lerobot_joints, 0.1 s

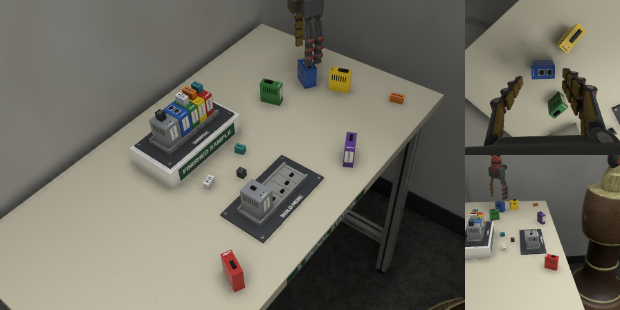R joints 16 42 19 64 0 54 -64, 740 -200 991, 1 0 -100, -74 67 -1, 80. Torso joints 305. Camera 245 895 1842, 40 -57 -72, -86 -50 -8
{"j1.pos": 15.9, "j2.pos": 42.1, "j3.pos": 18.6, "j4.pos": 64.2, "j5.pos": 0.2, "j6.pos": 54.4, "j7.pos": -63.8, "grip.pos": 61, "t1.pos": 304.7}

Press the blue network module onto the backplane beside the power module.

{"j1.pos": 15.8, "j2.pos": 42.1, "j3.pos": 18.6, "j4.pos": 64.2, "j5.pos": 0.2, "j6.pos": 54.4, "j7.pos": -63.7, "grip.pos": 61, "t1.pos": 304.7}
